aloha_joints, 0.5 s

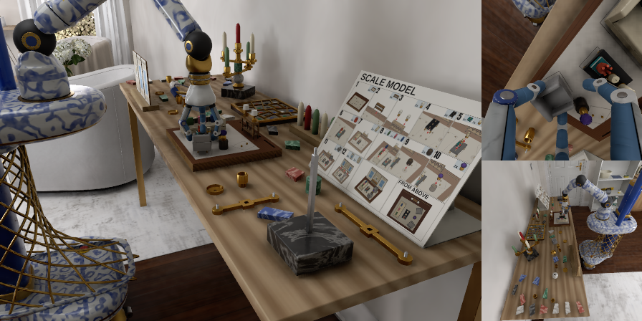R joints 8 51 -38 96 40 48 -72, 467 -285 840, -1 -1 -100, 99 16 -1, 64, tips 0 -38 148, 39 23 146, -32 19 147. Torso joints 537. Base. Camera 147 -1327 1231, 36 84 -40, 92 -39 0
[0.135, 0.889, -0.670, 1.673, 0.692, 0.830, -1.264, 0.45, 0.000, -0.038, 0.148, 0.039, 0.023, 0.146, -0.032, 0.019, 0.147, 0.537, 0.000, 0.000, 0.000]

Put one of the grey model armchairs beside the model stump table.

[0.152, 0.913, -0.655, 1.657, 0.702, 0.831, -1.262, 0.35, 0.000, -0.034, 0.148, 0.040, 0.023, 0.146, -0.028, 0.014, 0.146, 0.537, 0.000, 0.000, 0.000]
